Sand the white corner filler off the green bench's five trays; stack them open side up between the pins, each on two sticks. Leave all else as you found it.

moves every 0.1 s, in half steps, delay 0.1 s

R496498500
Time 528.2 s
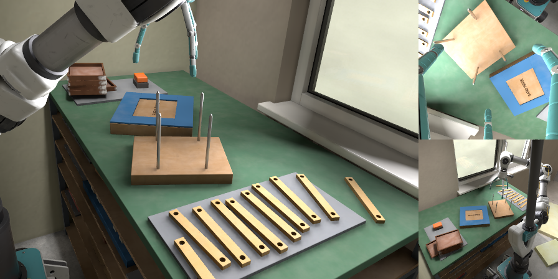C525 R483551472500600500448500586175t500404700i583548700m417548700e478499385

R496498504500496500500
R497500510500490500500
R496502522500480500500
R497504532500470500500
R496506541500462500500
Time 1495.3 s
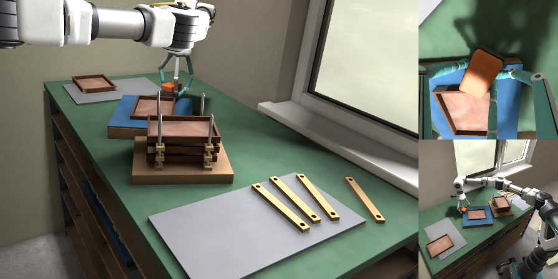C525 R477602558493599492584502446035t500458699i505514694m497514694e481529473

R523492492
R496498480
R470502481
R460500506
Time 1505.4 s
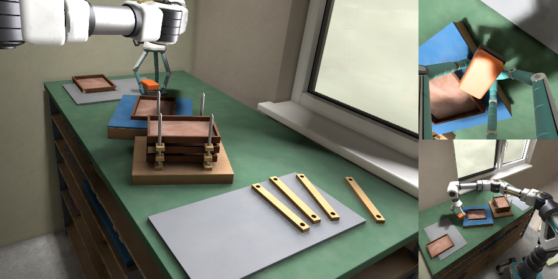C525 R457602563501599485583508555035t500457699i505514694m496514694e470528484

R519498468
R559504481i492478494
R549504512504506502500
R515500533508510503500
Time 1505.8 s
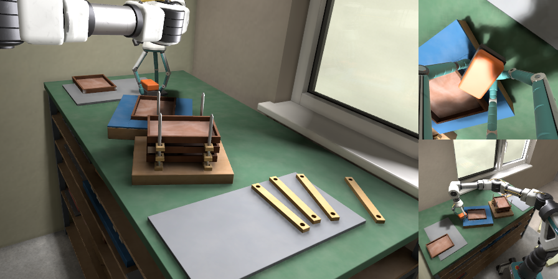C525 R459602560501599485583507555035t500458699i505514694m496514694e472528482

R478492550512514505500
R463490556512514505500
R470492541510510503500
hold
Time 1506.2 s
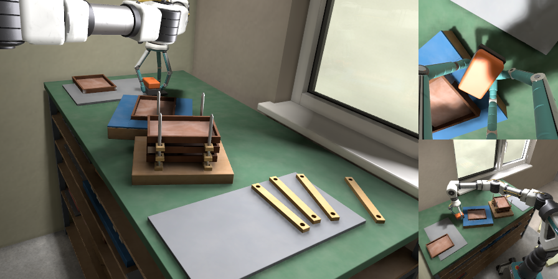C525 R457602568497600491587507549035t500457699i505514694m496514694e469529485

hold
hold
hold
R476496478492488497500
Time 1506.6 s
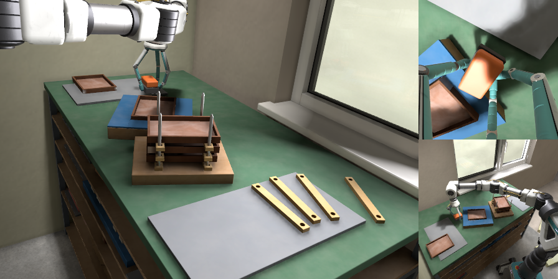C525 R456602570497600493588506548035t500457699i505514694m496514694e468529486

R458496458485476493500
R452494436485476493500
R474494430490484495500
R529500447
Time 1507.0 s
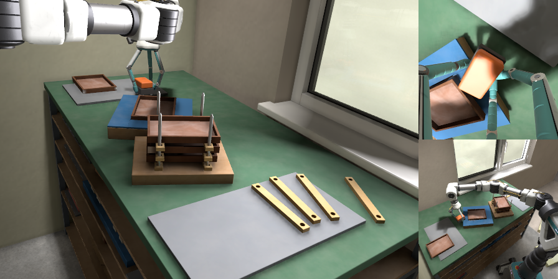C525 R451602564501599487582507556035t500457699i505514694m496514694e468529486

R570504478
R535502515
R476496528
R440490507
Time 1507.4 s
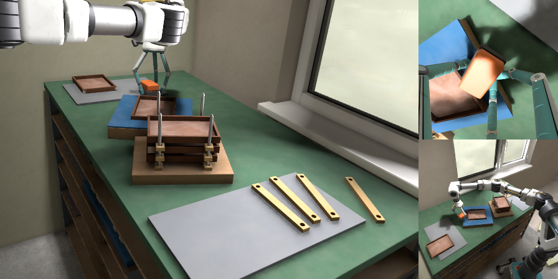C525 R457603561501599485582508557035t500457699i505514694m496514694e472529482

R456490476
R521498466
R569502482
R537502515i492477493m509477492
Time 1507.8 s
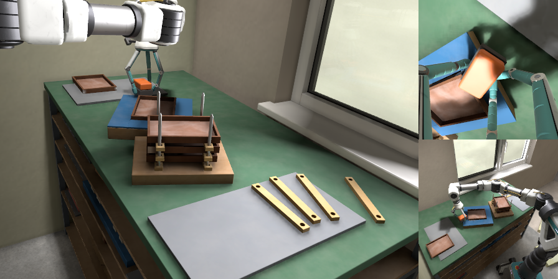C525 R453602560502599486581507558035t500457699i505514695m496514694e471529483

R476498528
R440492507
R453492474
R521498466
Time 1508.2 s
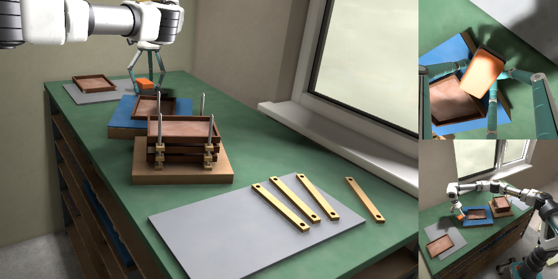C525 R451602562502599485581507558035t500457699i505514695m497514694e469529485

R569502484
R537502515
R476498528
R440490507
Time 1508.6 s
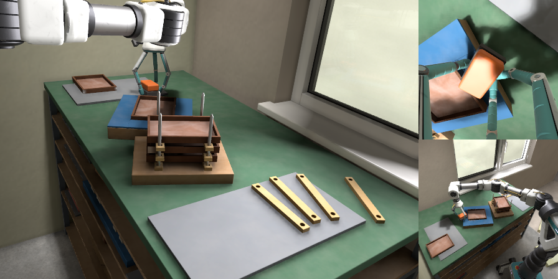C525 R457603561501599485582508557035t500457699i505514695m497514694e472529482

R456490476
R521498466
R569502482
R537502515
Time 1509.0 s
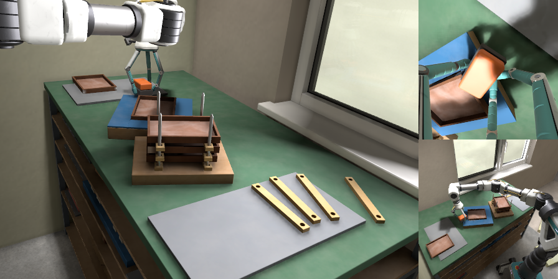C525 R453602560502599486581507558035t500457699i506514694m497514694e471529483

R476498528
R440490507
R453490474
R521498466
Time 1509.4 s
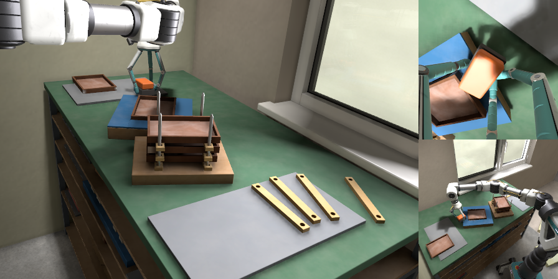C525 R451602562502599485581507558035t500457699i505514695m497514694e469529485

R569504482
R537502515
R478498528
R440490507
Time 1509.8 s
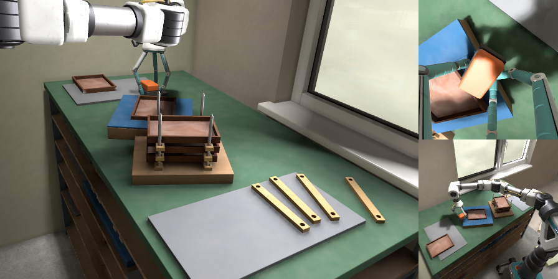C525 R457603561501599485582508557035t500457699i505514695m497514694e472529482

R456490476
R521498466
R571502482i491477492m509478492
R551502511
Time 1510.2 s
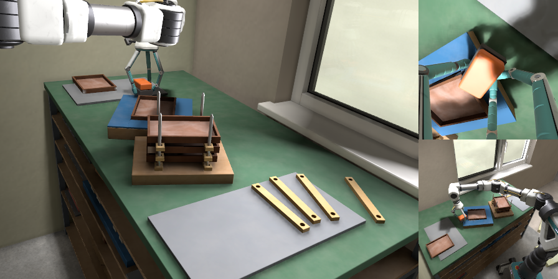C525 R453602560502599486581507558035t500457699i506514694m497514694e471529483

R502498522
R466490507
R467490485
R506498473
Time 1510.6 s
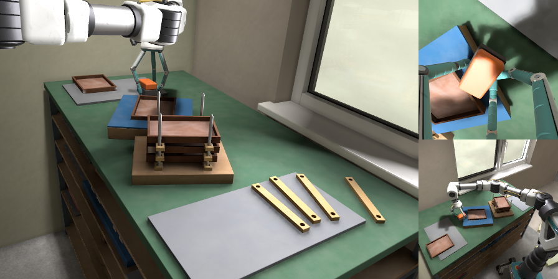C525 R455602562502599485581508558035t500457699i505514694m497514694e470529484

R534504481
R521502508
R490496521
R469490509
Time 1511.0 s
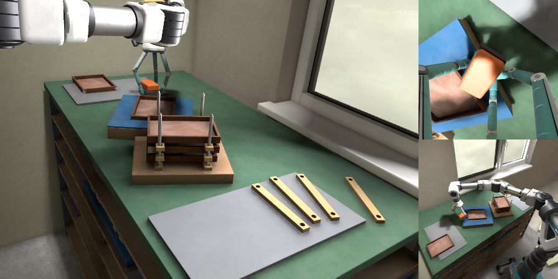C525 R458603560502599485582507557035t500457699i506514694m497514694e472529482

R473490486
R510498473
R536504479
R521502506
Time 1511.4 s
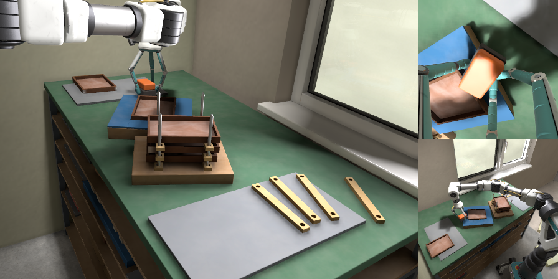C525 R455602560502599485581507558035t500457699i506514694m497514694e471529483

R490498521
R469490509
R473490486
R508498473
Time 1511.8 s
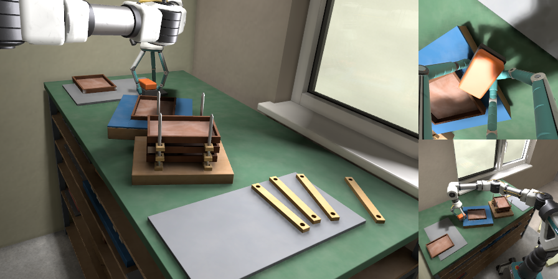C525 R455602562502599485581508558035t500457699i506514694m497514694e470529484

R537504485502502502500
R529500530509514505500
R504498564513524507500
R484490566515522507500
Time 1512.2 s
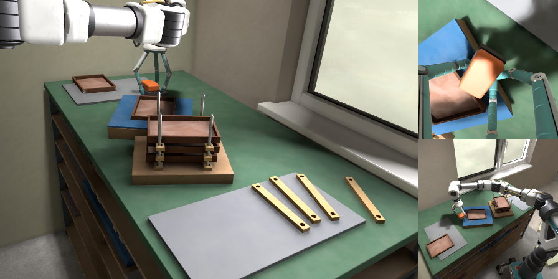C525 R458603562500599487584507555035t500457699i506514694m497514694e472529482

R484492542
hold
R498494500502502500500
R498496498i491476492m508478493
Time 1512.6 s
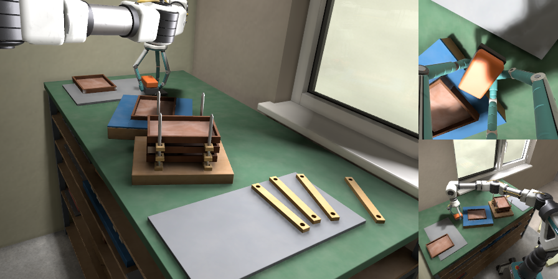C525 R456602570497600492587507548035t500457699i506514694m497514694e468529486

hold
hold
R476496480491486495500
R456494460485476491500
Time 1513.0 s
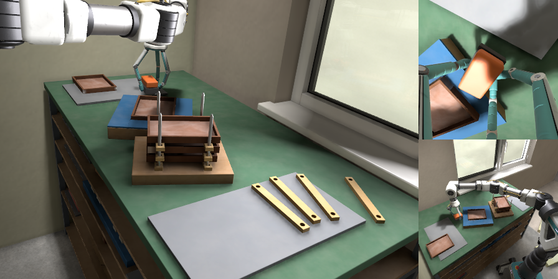C525 R456602570497600492588507548035t500457699i506514694m497514694e468529486

R452494440485474491500e506494495
R474494430489484493500
R530500449
R568504480
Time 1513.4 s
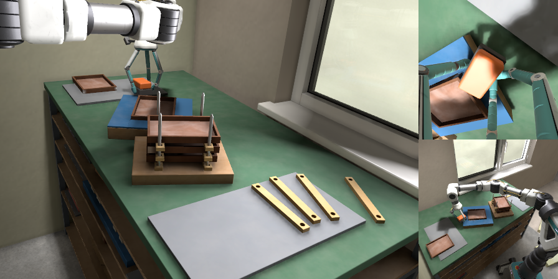C525 R451602561503599485581506558035t500457699i506514694m497514694e469528485

R535502515
R476498528
R440490507500498500500
R454490476
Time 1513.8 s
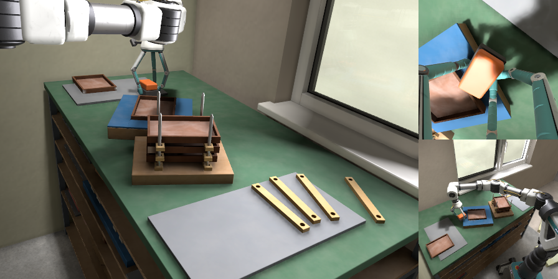C525 R454602562503599484581507558035t500457699i506514694m497514694e469528485

R521498466
R569502482
R537502515
R476498528
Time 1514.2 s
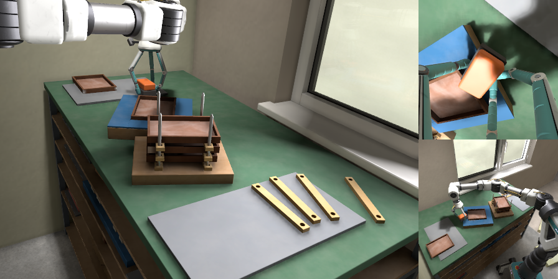C525 R456602560503599485581507558035t500457699i506514694m497514694e471528483

R440490507
R454490476
R521498466
R571504482
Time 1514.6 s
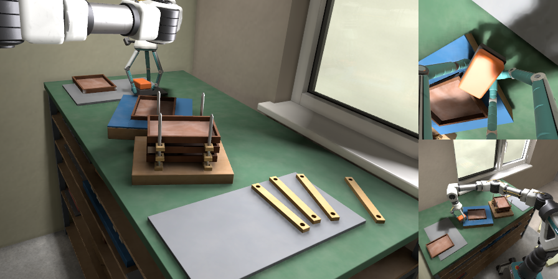C525 R451602560503599484581507558035t500457699i506514694m497514694e469528485

R551502511
R502498522
R466490507
R469490485
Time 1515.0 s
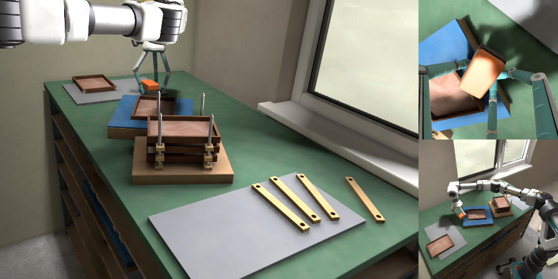C525 R457602562503599484581507558035t500457699i506514694m497514694e470528484

R506498473
R536502481
R519502506
R490496521i491475491
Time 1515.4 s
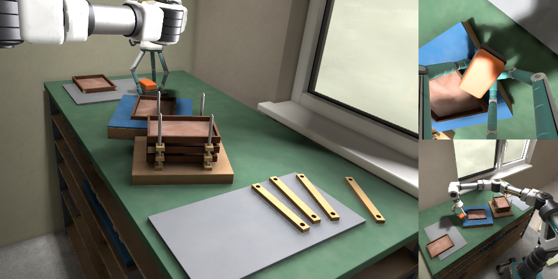C525 R457602560503599485581507558035t500457699i506514694m497514694e471528483

R469492509
R473490486
R508498473
R535502483502502502500
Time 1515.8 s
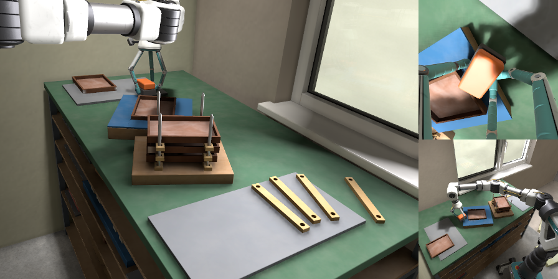C525 R454602561503599484581507558035t500457699i506514694m497513694e469528484

R525502530509514505500
R504498566513524509500
R486492568515522509500
hold
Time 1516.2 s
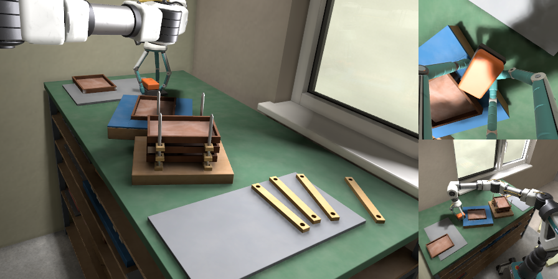C525 R457602566499599489585507552035t500457699i506514694m497514694e470529484

hold
hold
hold
hold
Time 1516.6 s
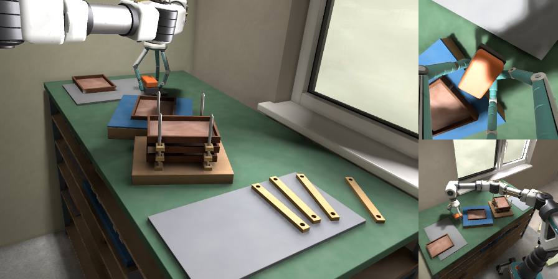C525 R456602570497600492587507549035t500457699i506514694m497513694e467529486

R508496475491488495500
R514496453483476489500
R509494441483476489500
R503494442489484493500
R518500456m507479494
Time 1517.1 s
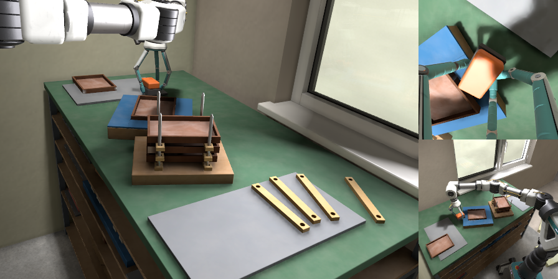C525 R458602564502599485582507556035t500457699i506514694m497513694e468528486

R536504475
R518502504
R492496519
R473492508
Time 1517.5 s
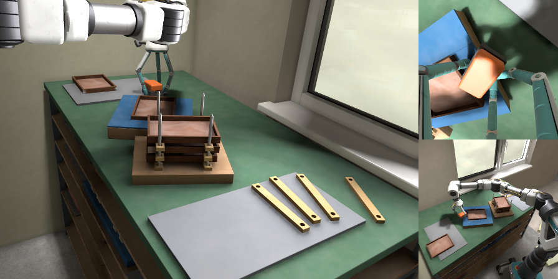C525 R461603560504599484581507558035t500457699i506514694m497514694e472528483

R473490488
R502498476
R526502480
R519504506504508504500
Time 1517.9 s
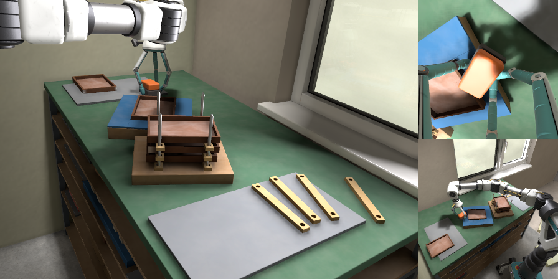C525 R459602560504599484581507559035t500457699i506514694m497514694e471528483

R501502528509516505500
R478494546515522509500
R467490555515522509500
R472492541513516507500
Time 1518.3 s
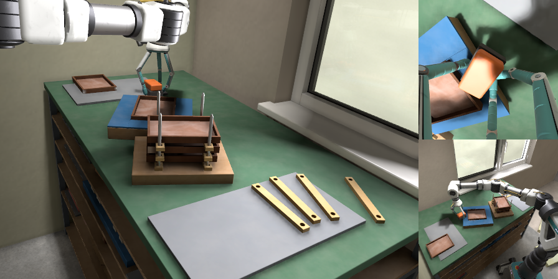C525 R460603564500599487585507553035t500457699i506514694m497514694e470529484

hold
hold
R498496500
hold
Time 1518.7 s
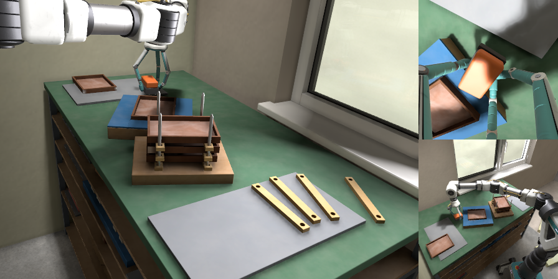C525 R456602570496600493588507547035t500457699i506514694m497514694e468529485

R498496498
R495490492500498500500
R488480481500494498500
R479470464500484498500
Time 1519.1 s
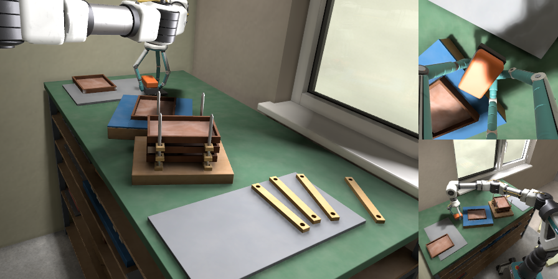C525 R456602570496600493588507547035t500457699i506514694m497514694e468529485

R465466445502476498500
R453470428502468498500
R444480417502462496500
R440488411500458496500
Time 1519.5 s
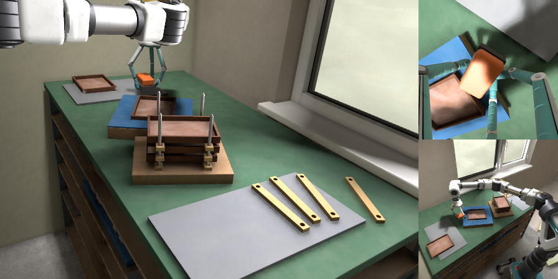C525 R452598563499600494582505557035t500457699i506514694m497514694e474528480

R435494407500456496500
R437496407500456496500
R439500407500456496500
R448506410500458496500
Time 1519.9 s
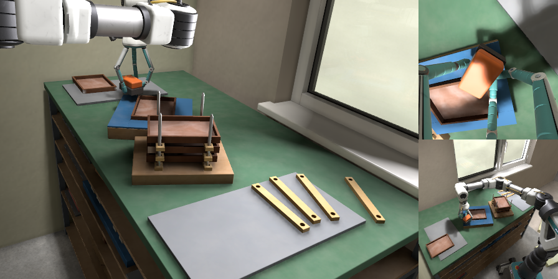C525 R442597548503600495566502576035t500457699i506514694m497514694e481528473

R460516417500460498500e527502463
R476522430500468498500e525502466
R493526446500476498500e521502470
R501522466500484500500
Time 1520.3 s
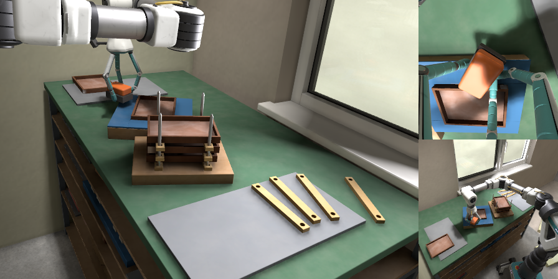C525 R436599535507600497547500588035t500457699i506514694m497514694e485528467

hold
R501504492
R500498496498500500500
R498498498
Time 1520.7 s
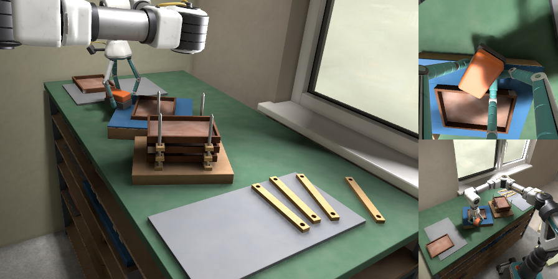C525 R436602531507600497540500592035t500457699i506514694m497514694e487528464

hold
R498496504
R495496533497506494500
R492496565495510486500
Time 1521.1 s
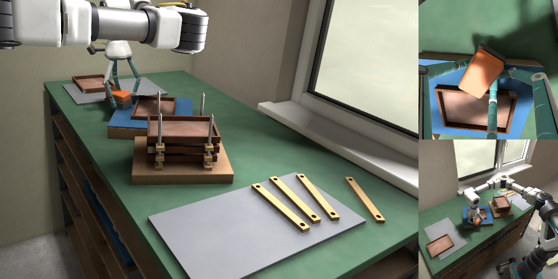C525 R436602531507600496540501591035t500457699i506514694m497514694e487528464

R488496591492514481500
R491494597494516480500i491475492m506479495
R507492576497512486500
R526494542
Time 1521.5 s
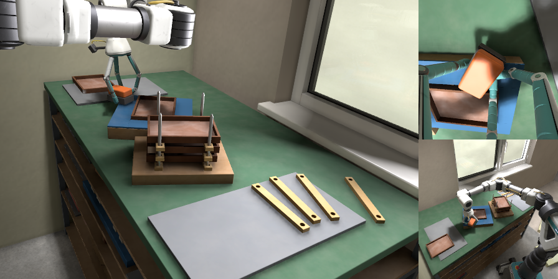C525 R436602543514599492547501589035t500457699i506514694m497514694e477529477

R529500487
R517504448
R493500466i485482491m511482492
R477496510i483483491m509483492
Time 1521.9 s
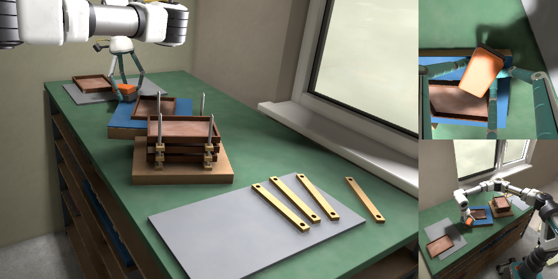C525 R439602546517598491549500587035t500456699i508512694m499512694e476528478

R487492537
R507494532
R521498484i486481491m511480491
R515502448
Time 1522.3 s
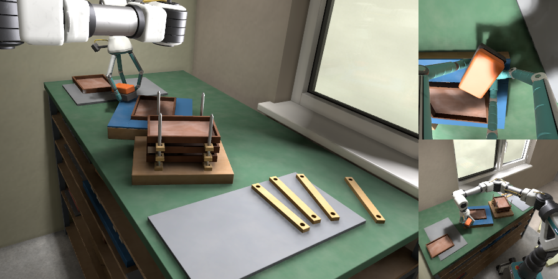C525 R438602548517598490549500587035t500457699i506514694m497514694e474528480

R493500466i485481491m510481493
R477496510m508481494
R487492537
R507494532
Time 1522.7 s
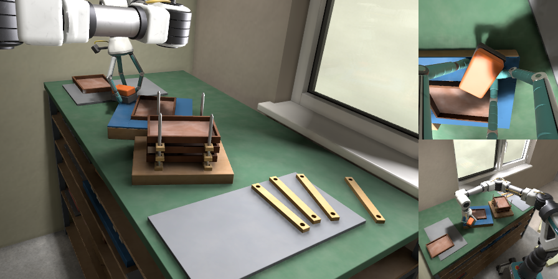C525 R438602545517598491549499587035t500457699i507514694m499514693e476529478

R521498484
R515502446
R493500466
R477496510
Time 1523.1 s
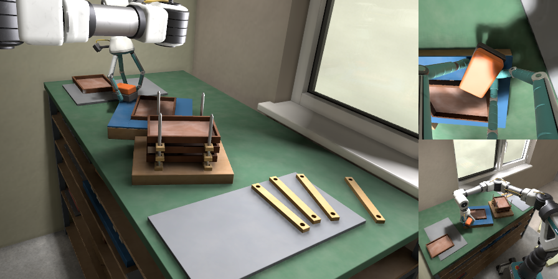C525 R439602546517598491549499587035t500457699i508513694m500514693e476529478

R487492537
R507492532
R521498484
R515502448
